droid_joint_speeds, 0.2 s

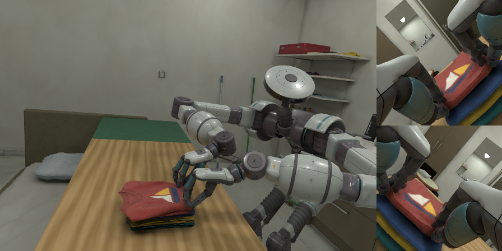R joints 131 26 -99 116 29 -92 94, 785 36 97, 42 -13 -90, 91 -2 42, 0, tips 22 48 154, 30 67 156, 5 60 153. L joints 119 60 -85 114 46 -38 40, 826 171 96, 41 -13 -90, -77 49 -42, 0, tips 24 -45 154, 29 -65 155, 11 -61 155. Torso joints 276. Base. Camera 1315 823 551, -55 -81 -22, -84 54 11

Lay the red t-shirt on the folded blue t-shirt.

[0.06, -0.03, -0.08, 0.09, -0.08, -0.08, 0.10, 1.00, 0.000, 0.000, 0.000, 0.000, 0.000, 0.000, 0.000, 0.000, 0.000, -0.07, 0.09, 0.04, 0.09, -0.16, 0.10, 0.07, 1.00, 0.000, 0.000, 0.000, 0.000, 0.000, 0.000, 0.000, 0.000, 0.000, -0.010, 0.000, 0.000, 0.00]
